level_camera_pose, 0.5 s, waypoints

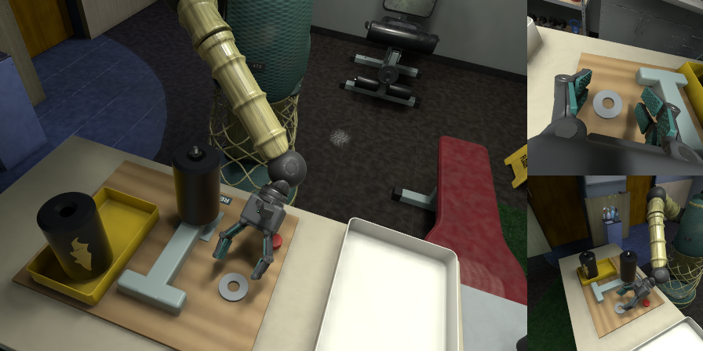R 11 687 410, -41 57 -72, -87 1 50, 81. Camera 778, 7 71 70, 100 -9 0
R503672353459557428413501550081

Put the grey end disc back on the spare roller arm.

R501683348459556428413501550078
